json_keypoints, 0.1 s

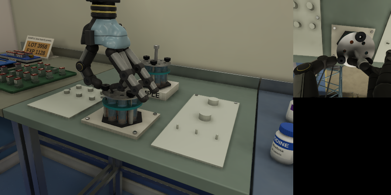R 400 -247 93, 0 0 -100, -20 -98 0, 26, tips 0 -26 158, 30 124 157, 0 23 160, -30 122 159. Camera -119 -462 295, 91 18 -37, 21 -98 4
{"arm": {"points": [400.2, -246.8, 213.1, 404.5, -224.4, 93.1, 395.3, -269.6, 93.1], "thumb": [0.0, -26.0, 157.6], "index": [30.3, 124.1, 157.5], "middle": [0.0, 23.4, 160.4], "ring": [-30.3, 122.3, 159.2]}}

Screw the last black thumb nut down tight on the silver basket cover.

{"arm": {"points": [401.1, -246.1, 213.0, 405.2, -226.5, 93.0, 396.4, -266.1, 93.0], "thumb": [0.0, -25.0, 157.6], "index": [30.3, 124.0, 157.6], "middle": [0.0, 18.3, 159.4], "ring": [-30.3, 124.8, 156.9]}}
